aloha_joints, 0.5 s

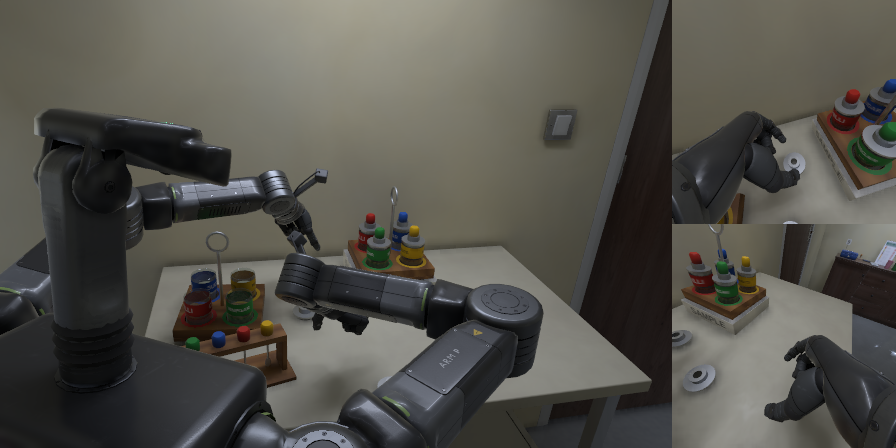R joints 101 29 -93 116 -131 102 -35, 527 -88 90, 36 27 -90, 60 -80 0, 51, tips 15 2 124, 15 91 125, 6 44 74, -10 40 66, -21 39 59. L joints 110 13 -103 58 69 -58 97, 749 55 142, 26 -39 -88, -83 -55 0, 30, tips 15 -16 125, 15 -77 125, 6 -44 74, -10 -40 66, -21 -39 60. Torso joints 201. Base. Camera -221 -315 649, 87 28 -41, 32 -95 3
[1.911, 0.226, -1.790, 1.005, 1.203, -1.012, 1.700, 0.31, 0.015, -0.016, 0.125, 0.015, -0.077, 0.125, 0.006, -0.044, 0.074, -0.010, -0.040, 0.066, -0.021, -0.039, 0.060, 1.765, 0.509, -1.619, 2.028, -2.281, 1.775, -0.610, 0.53, 0.015, 0.002, 0.124, 0.015, 0.091, 0.125, 0.006, 0.044, 0.074, -0.010, 0.040, 0.066, -0.021, 0.039, 0.059, 0.201, 0.000, 0.000, 0.000]

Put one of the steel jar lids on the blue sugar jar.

[1.757, 0.037, -1.877, 0.725, 1.088, -1.014, 1.938, 0.31, 0.015, -0.015, 0.125, 0.015, -0.077, 0.125, 0.006, -0.044, 0.075, -0.010, -0.040, 0.067, -0.021, -0.039, 0.060, 1.717, 0.810, -1.665, 2.265, -2.320, 1.830, -0.511, 0.52, 0.015, 0.002, 0.124, 0.015, 0.091, 0.125, 0.006, 0.044, 0.074, -0.010, 0.040, 0.066, -0.021, 0.039, 0.059, 0.201, 0.000, 0.000, 0.000]
